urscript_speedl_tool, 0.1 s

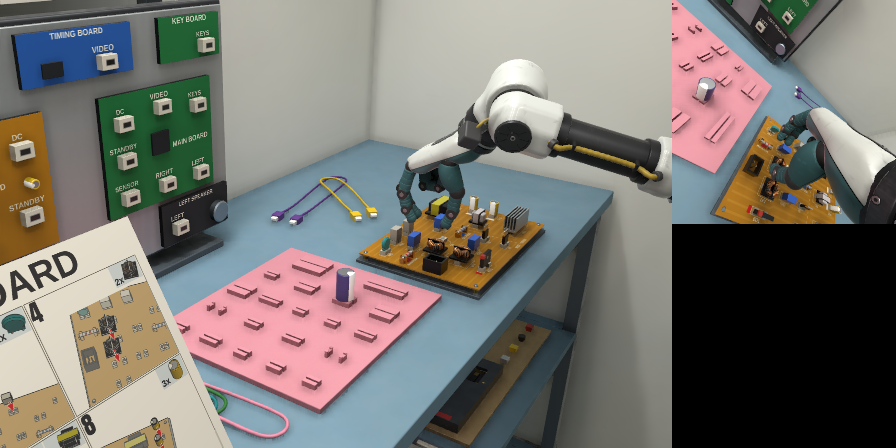R 150 391 946, 4 100 8, -84 0 54, 36, tips 15 21 124, 24 72 125, 7 72 125, -10 41 66, -22 39 60. Base. Camera 489, 1 40 92, 100 -3 0

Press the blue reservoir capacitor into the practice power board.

speedl(in_tool([0.226, 0.067, -0.015, 0.03, 0.12, 0.00]), a=5)
rq_move(160)
set_thumb([0.000, 0.000, 0.000])
set_index([0.000, 0.000, 0.000])
set_middle([0.000, 0.000, 0.000])
set_ring([0.000, 0.000, 0.000])
set_little([0.000, 0.000, 0.000])
set_base([0.000, 0.000, 0.00])
